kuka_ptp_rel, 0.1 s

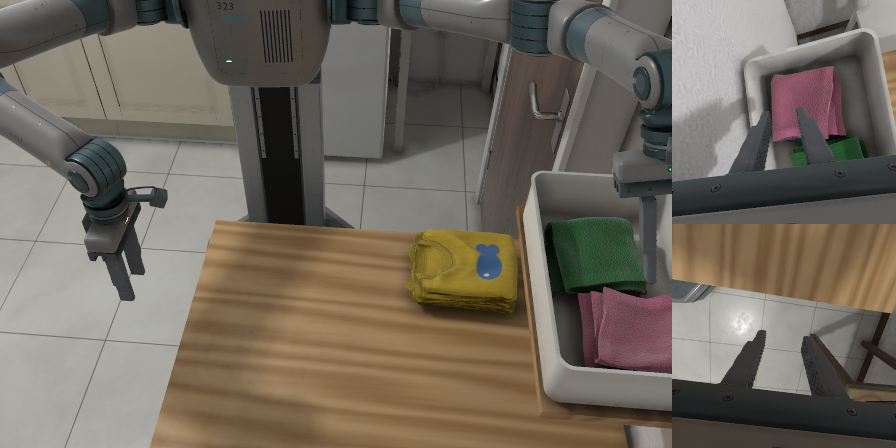R joints 106 35 -111 99 97 -75 -25, 642 -190 217, 7 0 -100, 100 -7 7, 51. L joints 113 43 -96 36 85 -83 -15, 807 624 465, 42 17 -89, -8 -97 -22, 36. Torso joints 725. Base. Camera 1388 198 1184, -68 -2 -74, -2 100 -1

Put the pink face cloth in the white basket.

L: PTP_REL {A1 0.42, A2 -1.71, A3 0.15, A4 -2.16, A5 0.53, A6 -3.54, A7 -0.22}
L: GRIP(48.7)
